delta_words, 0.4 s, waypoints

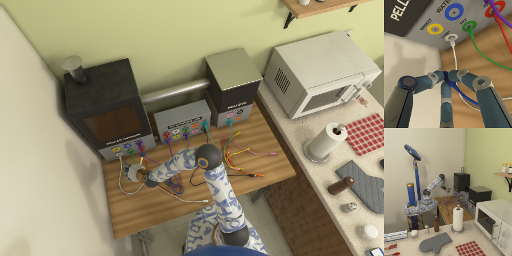R -350 1186 434, -64 64 44, 52 77 -37, 10, tips 0 -16 147, 12 2 146, -11 3 146. Base. Camera 1335, -1 87 49, 100 1 0

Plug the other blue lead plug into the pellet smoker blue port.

R left 2 down 2 away 32 cw 18 close 10t500500500i484499493m516499493 B500500500
